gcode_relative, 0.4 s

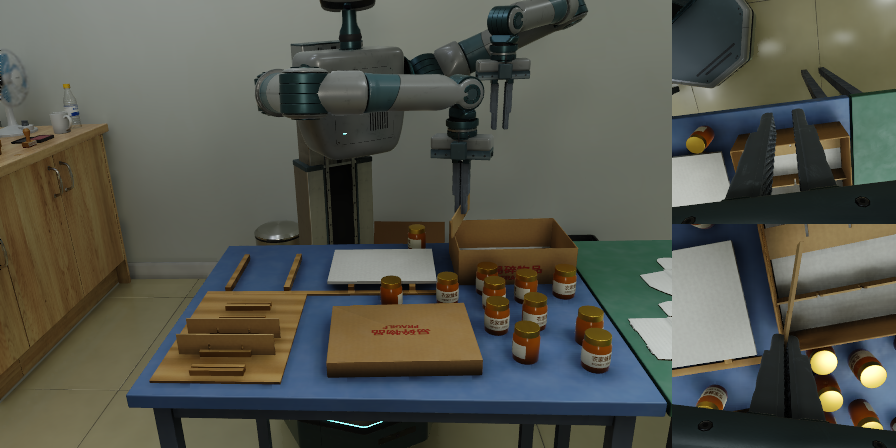R 570 11 170, 1 0 -100, 74 67 1, 2. L 384 268 300, -1 0 -100, 49 87 -1, 18. Base. Camera 1588 -747 603, -86 38 -35, 42 91 -5

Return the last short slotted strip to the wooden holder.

T1 G91 G1 X-8.5 Y-96.6 Z-8.4 A-0.2 B0.2 C-13.5 S0.0
T2 G91 G1 X0.0 Y0.4 Z-0.1
